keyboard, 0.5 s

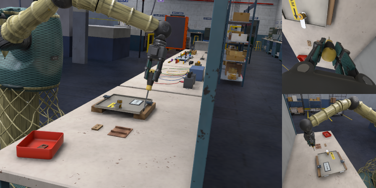R 68 245 1331, -17 94 -28, 92 5 -39, 31. Camera 466, 2 24 97, 100 -7 0

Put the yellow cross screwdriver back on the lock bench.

> d18 f54 s3 k4 e5 j1 x2
